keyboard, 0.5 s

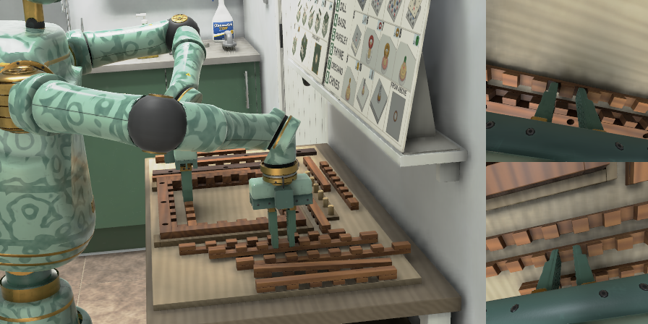R 45 570 1421, 1 100 0, 99 -1 13, 20. L -153 560 1698, -1 100 0, 12 0 -99, 29. Base. Camera 606, -2 28 96, 100 5 0

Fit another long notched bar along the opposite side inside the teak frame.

R> a5 r43 w33 q11 x19 L> d10 r42 w23 i1 l8
